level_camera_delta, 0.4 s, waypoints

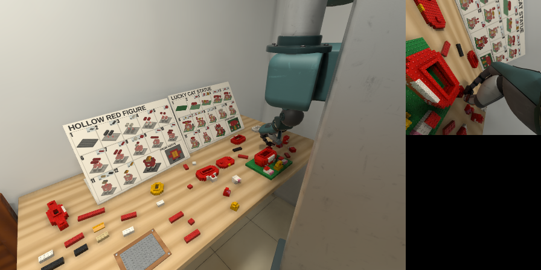R 300 464 779, 35 89 29, -62 -1 78, 9, tips 15 30 124, 16 64 126, 7 45 63. Base. Camera 533, -1 47 88, 100 3 0

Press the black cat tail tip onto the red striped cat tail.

R499503499500500500491t501511497i501490497m500500501 B500500500
